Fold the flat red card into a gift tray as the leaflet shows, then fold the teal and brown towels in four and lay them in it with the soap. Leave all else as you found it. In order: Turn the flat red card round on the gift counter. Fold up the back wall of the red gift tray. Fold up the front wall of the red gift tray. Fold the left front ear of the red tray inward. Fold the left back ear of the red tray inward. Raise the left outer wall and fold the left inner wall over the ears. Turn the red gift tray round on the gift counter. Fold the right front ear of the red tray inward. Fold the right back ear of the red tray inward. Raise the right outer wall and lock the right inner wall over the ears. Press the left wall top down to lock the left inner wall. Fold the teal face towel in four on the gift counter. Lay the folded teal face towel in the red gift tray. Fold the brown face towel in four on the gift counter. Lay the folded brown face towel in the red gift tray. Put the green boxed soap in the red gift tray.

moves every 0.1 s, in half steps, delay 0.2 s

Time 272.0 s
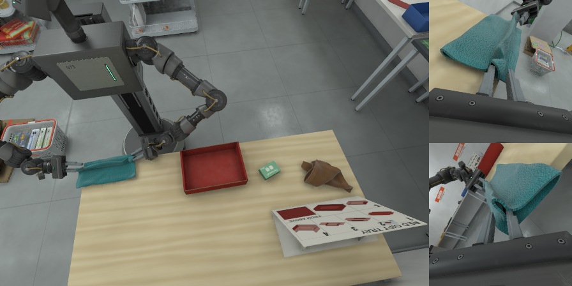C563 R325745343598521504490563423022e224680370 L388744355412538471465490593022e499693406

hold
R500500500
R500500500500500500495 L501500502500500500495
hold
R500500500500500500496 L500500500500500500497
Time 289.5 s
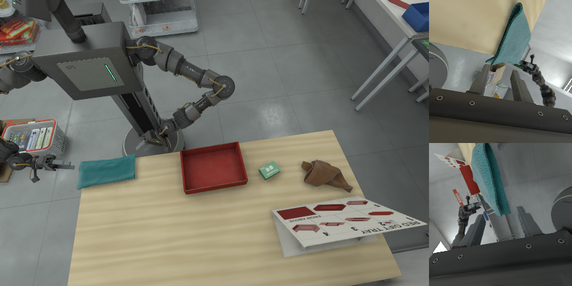C563 R310746345594533502467594505060e215673380 L401735362421553469453415476040e508683415

R503504468498490497500 L529456488506512478500
R503504468498492497500 L530454487505512476500
R501506472497492500500 L532454489505512476500
R501504474497492500500 L532454489506512478500
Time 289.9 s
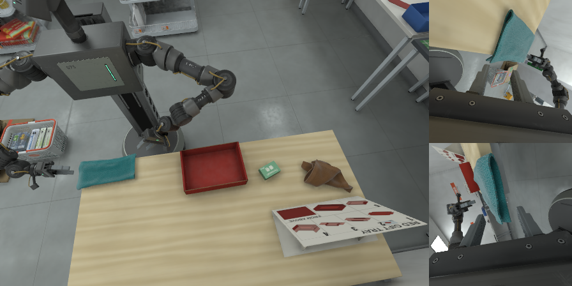C563 R310747338594532507468595501060e219674374 L407726360428565477439424478040e509672410

R502502476497492500500 L532456489504512479500
R501504479497494500500 L529456488504512479500
R502502483499496498500 L527460489505512481500
R501502492499496498500 L526462491504510482500
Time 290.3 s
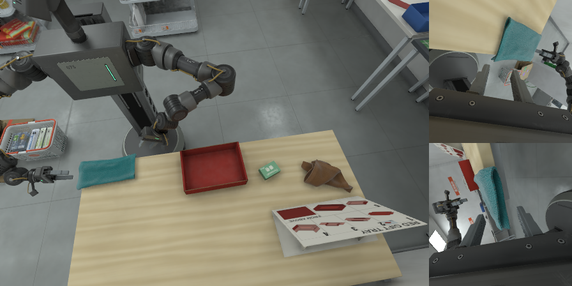C563 R311748332594532513469595496060e224676369 L415715357439578485424437483040e507658404

R500500497 L522466493503508485500
L520470493503508485500
L516476495503508488500
L509486496e491476492
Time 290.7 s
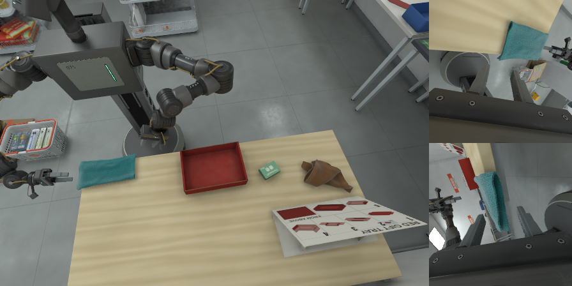C563 R311748331594531514469595495060e225676367 L419708355447584491417446486040e505651401

hold
hold
hold
hold
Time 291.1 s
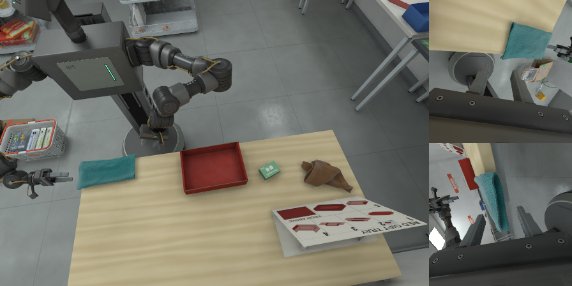C563 R311748331594531514469595495060e225676367 L421706354450586493414450488040e503646399

R514504502501500492500
R530508503503502485500
R535512503504500482500
R534508502502500483500
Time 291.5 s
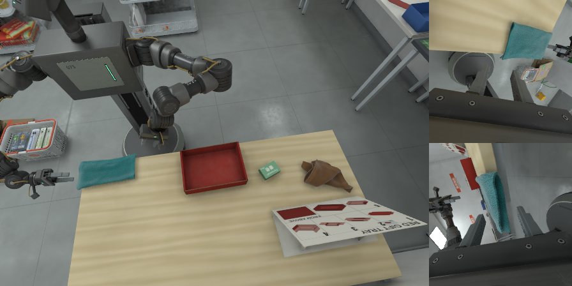C563 R313748331595527514473596496060e226678367 L421706354450586493414450488040e503646399

R531504504502500489500
R526500505
R526498505
R526498505
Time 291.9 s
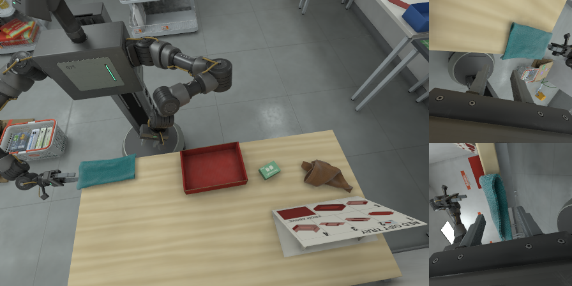C563 R320750332597518515482598498060e229686366 L421706354450586493414450488040e503646399

R525498506
R523498507500500500493
R515498503
R506498501
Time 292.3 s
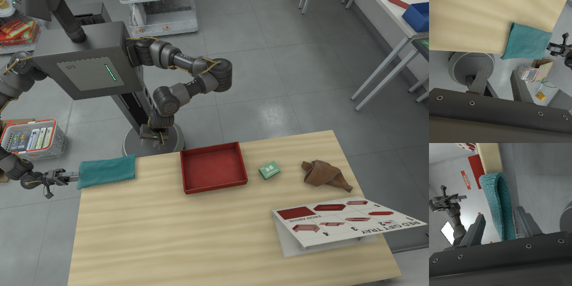C563 R325750333597518515482598498060e231687365 L421706354450586493414450488040e503646399

R497496500500500500493
R497494500500500500493
R497494500500500500493
R497494500500500500493
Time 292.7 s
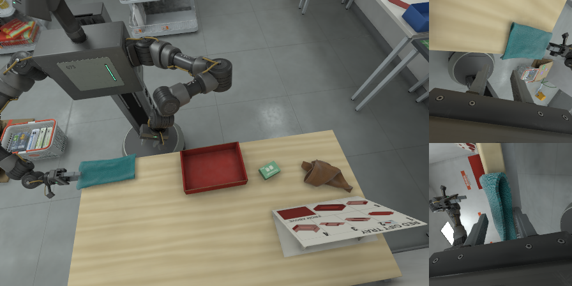C563 R326749333597518514482598498046e231687365 L421706354450586493414450488040e503646399

R497496500500500500493
R497496500500500500493
R497498500500500500493
R497500500500500500493
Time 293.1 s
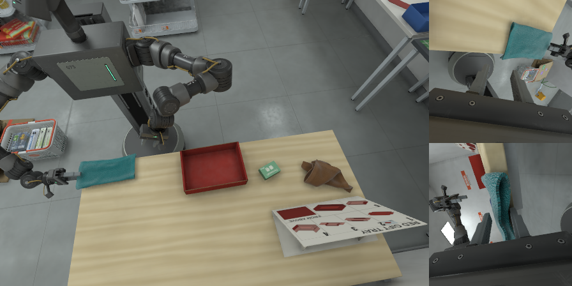C563 R326748333597518515482598498032e231686365 L421706354450586493414450488040e503646399

R500500500500500500493
R500500500500500500493
R500498500500500500493
R500500500500500500493
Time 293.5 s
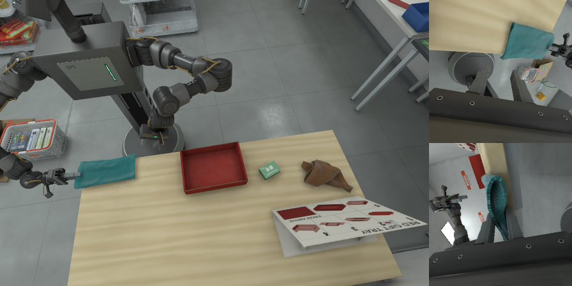C563 R325748333597518515482598498018e231686365 L421706354450586493414450488040e503646399

R500500500500500500494
hold
R500500500500500500496
hold
